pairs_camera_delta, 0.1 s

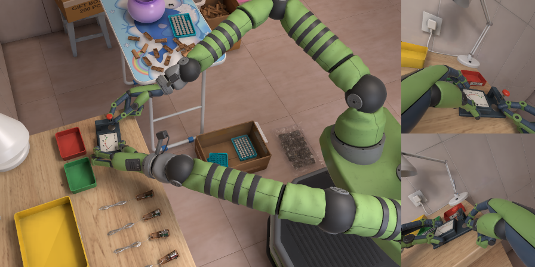R -213 -20 1245, -32 94 -6, -95 -32 1, 0, tips 24 84 133, 24 94 144, 5 30 67. L -233 39 1189, -37 -27 89, 92 -20 33, 60, tips 22 -28 147, 23 -102 144, 6 -104 144. Camera 1042, 6 -55 -83

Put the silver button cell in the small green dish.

R: position x=+0 y=-6 z=-6 rotation rx=+2.1 ry=+0.2 rz=+0.3 thumb thumb_x=-1 thumb_y=-3 thumb_z=+2 index index_x=-1 index_y=+1 index_z=+0 middle middle_x=+0 middle_y=+0 middle_z=+1 | L: position x=+0 y=+0 z=+0 rotation rx=+0.0 ry=+0.0 rz=+0.0 grip=-15 thumb thumb_x=+0 thumb_y=-4 thumb_z=+1 index index_x=+0 index_y=+0 index_z=+0 middle middle_x=+0 middle_y=+5 middle_z=+0
